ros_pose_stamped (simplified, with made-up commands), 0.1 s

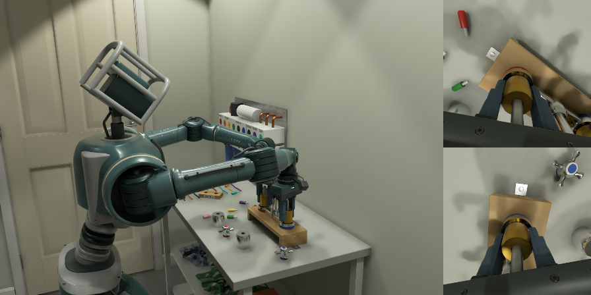R 554 -68 890, 0 -1 -100, -93 -37 0, 36. L 552 91 889, -1 0 -100, 41 -91 0, 37. Base. Camera -79 -1156 1444, 34 91 -24, 93 -35 -3
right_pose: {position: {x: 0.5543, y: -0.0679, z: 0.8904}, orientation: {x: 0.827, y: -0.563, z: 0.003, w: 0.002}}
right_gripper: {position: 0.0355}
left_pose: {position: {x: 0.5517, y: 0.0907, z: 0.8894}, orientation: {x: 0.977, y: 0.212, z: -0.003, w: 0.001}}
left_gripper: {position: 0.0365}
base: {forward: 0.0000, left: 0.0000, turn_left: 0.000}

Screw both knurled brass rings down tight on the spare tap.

right_pose: {position: {x: 0.5535, y: -0.0686, z: 0.8907}, orientation: {x: 0.670, y: -0.742, z: 0.002, w: 0.002}}
right_gripper: {position: 0.0262}
left_pose: {position: {x: 0.5519, y: 0.0905, z: 0.8895}, orientation: {x: 1.000, y: -0.024, z: -0.001, w: 0.004}}
left_gripper: {position: 0.0000}
base: {forward: 0.0000, left: 0.0002, turn_left: 0.000}
